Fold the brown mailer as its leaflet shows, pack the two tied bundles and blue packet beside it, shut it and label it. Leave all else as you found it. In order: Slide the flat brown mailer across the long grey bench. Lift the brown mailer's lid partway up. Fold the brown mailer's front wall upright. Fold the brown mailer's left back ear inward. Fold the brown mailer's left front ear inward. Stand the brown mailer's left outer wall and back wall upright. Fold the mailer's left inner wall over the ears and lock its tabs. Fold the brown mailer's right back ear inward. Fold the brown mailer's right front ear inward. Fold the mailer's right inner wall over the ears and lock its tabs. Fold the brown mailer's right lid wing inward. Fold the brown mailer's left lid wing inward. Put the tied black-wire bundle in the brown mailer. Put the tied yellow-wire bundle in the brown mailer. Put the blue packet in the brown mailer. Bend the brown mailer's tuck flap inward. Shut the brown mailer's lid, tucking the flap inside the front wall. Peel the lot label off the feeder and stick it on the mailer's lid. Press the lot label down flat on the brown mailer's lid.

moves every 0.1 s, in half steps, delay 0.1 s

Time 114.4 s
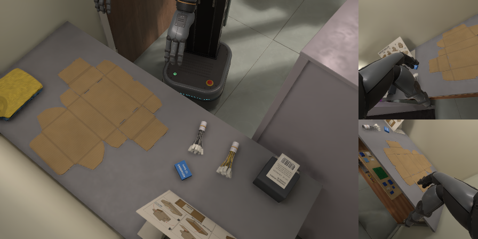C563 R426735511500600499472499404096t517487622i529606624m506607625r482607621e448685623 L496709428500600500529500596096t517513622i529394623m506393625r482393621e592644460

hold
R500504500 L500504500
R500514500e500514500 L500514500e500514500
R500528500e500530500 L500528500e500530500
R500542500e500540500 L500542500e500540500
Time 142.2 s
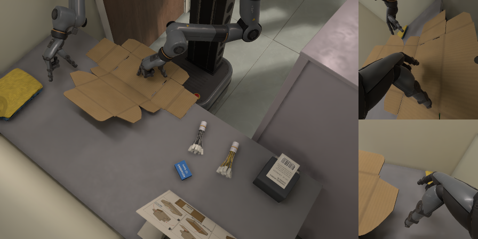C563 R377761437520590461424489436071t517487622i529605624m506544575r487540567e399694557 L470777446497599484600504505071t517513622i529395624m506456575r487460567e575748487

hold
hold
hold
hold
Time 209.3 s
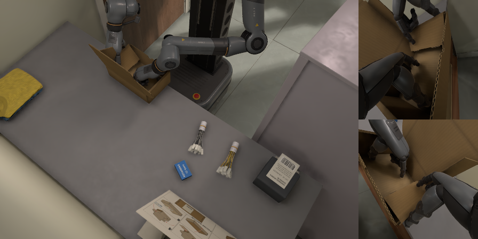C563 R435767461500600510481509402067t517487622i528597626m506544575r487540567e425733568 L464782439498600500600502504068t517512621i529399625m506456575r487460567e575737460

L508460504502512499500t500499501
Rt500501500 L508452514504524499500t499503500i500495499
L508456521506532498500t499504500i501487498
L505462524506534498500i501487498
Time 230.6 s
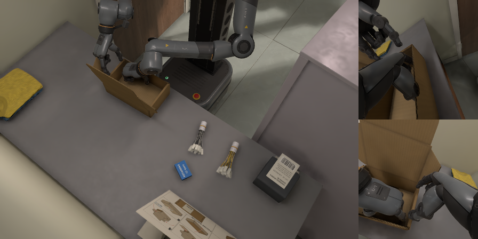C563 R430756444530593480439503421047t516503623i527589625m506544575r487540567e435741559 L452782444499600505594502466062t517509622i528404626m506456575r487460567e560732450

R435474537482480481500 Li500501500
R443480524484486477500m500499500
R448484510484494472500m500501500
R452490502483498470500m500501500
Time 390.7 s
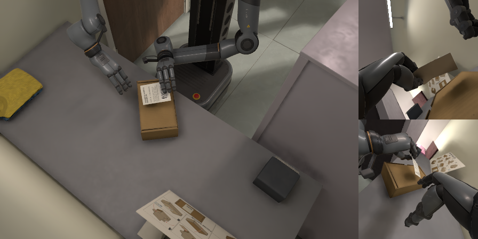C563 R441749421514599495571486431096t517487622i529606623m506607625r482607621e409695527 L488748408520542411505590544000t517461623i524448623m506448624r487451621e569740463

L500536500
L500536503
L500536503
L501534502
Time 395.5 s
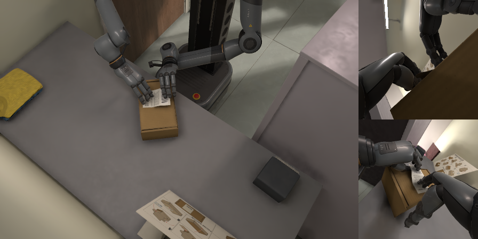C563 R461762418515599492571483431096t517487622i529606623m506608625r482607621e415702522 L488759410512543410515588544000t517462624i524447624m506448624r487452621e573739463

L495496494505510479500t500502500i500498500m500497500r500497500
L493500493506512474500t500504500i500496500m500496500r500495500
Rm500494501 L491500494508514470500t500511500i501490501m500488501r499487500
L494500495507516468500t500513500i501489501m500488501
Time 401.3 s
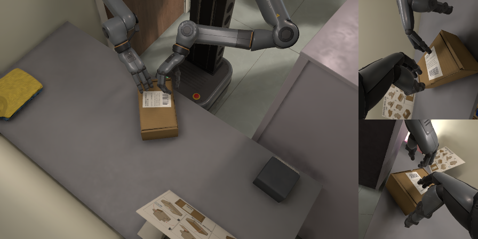C563 R463757430513599489552484416096t517487622i529606623m506607625r482607621e407698533 L493749412520584449589506545024t517474623i525433625m506433625r486433621e595710444

R516502550497532500500 L501490502533492501500
R510512537497524500500e506542545 L501492502534492500500
R506522523497516500500e507530527 L503492500534492500500
R503534510e511526515 L502494499534490500500
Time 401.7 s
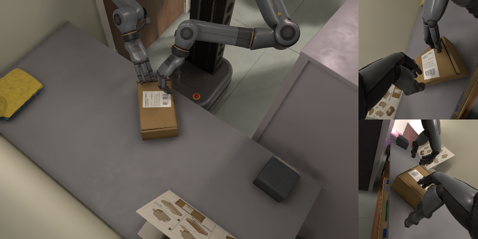C563 R466759440511598485533482407096t517487622i529606623m506607625r482607621e407709547 L494747414523594476586492551024t517474623i525433625m506433625r486433621e594707441

R502538503 L502496499534490500500
R500526500 L502496499536492501500
L502498499536492501500
L502500496534492500500
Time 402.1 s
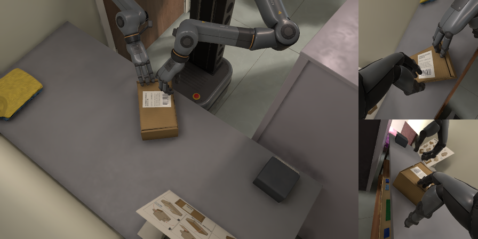C563 R466763440510598483532481407096t517487622i529606623m506608624r482607621e408712548 L494747415523597499583481553024t517474623i525433625m506433625r486433621e592706440

L502502496532494499500
L502504499524504500500
L501508502516516501500
L500514500507526500500
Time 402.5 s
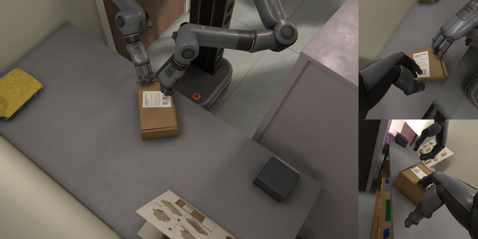C563 R466763440511598483532480407096t517487622i529606623m506608624r482607621e408712549 L494747415524595519583470548024t517474623i525433625m506433625r486433621e590706439

L500522500503532500500
Rm500498501 L499528498500534500500
L500532497500534500500
L500534497500530500500
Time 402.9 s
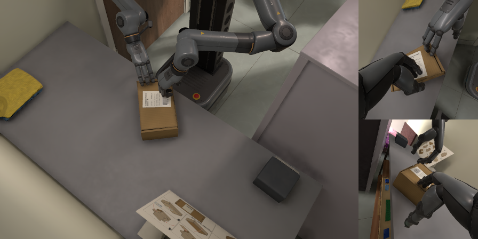C563 R466763440511598483532480407096t517486622i529606623m506608624r482607621e408712549 L494753415528595514592469523024t517474623i525433625m506433625r486433621e589707438

L499536496500522500500
L498540497500512500500
L494540499
L477526499
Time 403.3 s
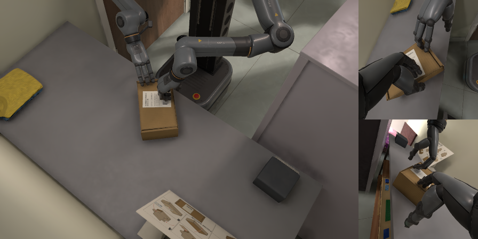C563 R466763440511598483532480407096t517486622i529606623m506608624r482607621e408712549 L494760415530595511594469513024t517474623i525433625m506433625r486433621e588708439

L456510494500500500500
L445504495
Rm500497502 L444504494i500496501m500497501
L444504494m500496501
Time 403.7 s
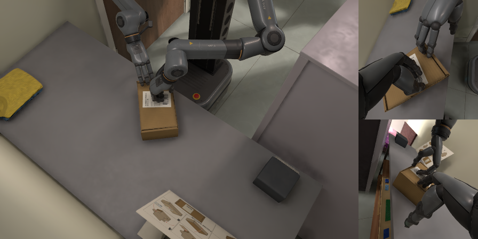C563 R466763440510598483532480407096t517486622i529606623m506608624r482607621e408712548 L485761414530595511594469513021t517474623i525436624m506436624r486433621e580711437

L445506495i500494501
L445506495m500495502
L447506492i501493501m500494502
L466508473i501492502
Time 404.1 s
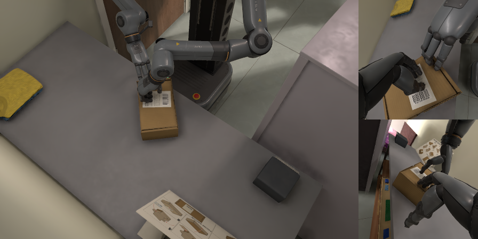C563 R466763440510598482532480407096t517486622i529606623m506607625r482607621e408712549 L474761413530595511594469513021t517474623i525436624m506436623r486433621e569712435

L491508457m500493503
Rm500497500 L523508464i501492502
Rm500496500 L547510483m500494502
L562514497
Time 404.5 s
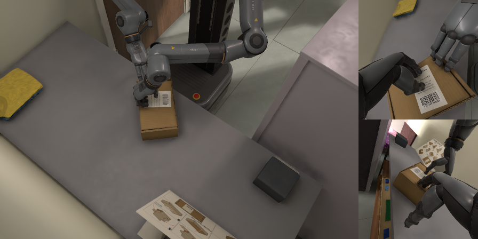C563 R466763440511598483532480407096t517486622i529606623m506608625r482607621e408712549 L473760408529595511595470513026t517474623i526431625m506432625r486433621e565711434

L566514502m500497501
Rm500496501 L564514503m500499501
Rm500495501 L561514503i500500501
L561512503m500500501
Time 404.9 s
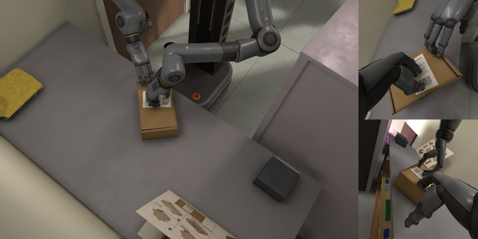C563 R466763440511598483532480407096t517486622i529606623m506608624r482607621e408712548 L485760408528595510595471513028t517474623i526429625m506430625r486433621e576711436

L558512502i500501500m500501500
L538512502i500501500
Li500502500m500501500
Li500501500m500501500
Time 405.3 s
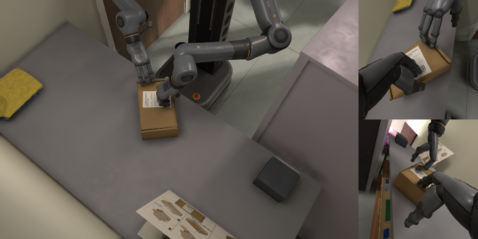C563 R466763440511598483532480407096t517486622i529606623m506607624r482607621e408712548 L494761409528595511595470513026t517474623i525431625m506431625r486433621e586709438

Rm500495502 Li500501500
L506508501
hold
R500506500 L504502499t500503500i500497500m500497500r500497500
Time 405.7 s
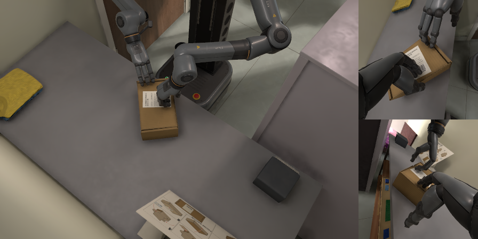C563 R466763440511598483532480407096t517486622i529606623m506607625r482607621e408712548 L494761409529595511594470513024t517474623i525433625m506433625r486433621e586709438

R500486500 L504482499t500509500i501490499m500490499r499491500
R497464500507502500500 L503460498500498497500t500514500i502482499m500487499r499486500
R493452500507508500500m500499500 L501450494498492501500t500517500i502482499m500482499r499484500e506476491
R488452501507514500500m500503499 L501454492497482502500t500518500i502483500m500483500r498483500
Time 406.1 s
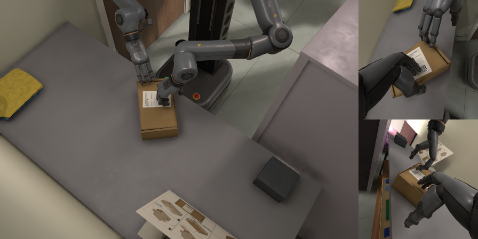C563 R466758440511598485531483406096t517486622i529606623m506603626r482607621e407710548 L495756408530595511594469514046t517484624i527420624m506422624r485422621e586708438

R482458503510524500500m500504499 L502460489495474504500t500518500i501485500m500482500r498483500
R477464502513532501500 L504466485494468502500t500516500i501487501m500483501r498482500
R474466502513534501500 L503470483495464504500t500515498i501490500m500485500r499485500
R475466503513534501500 L502470482494462505500i501494499
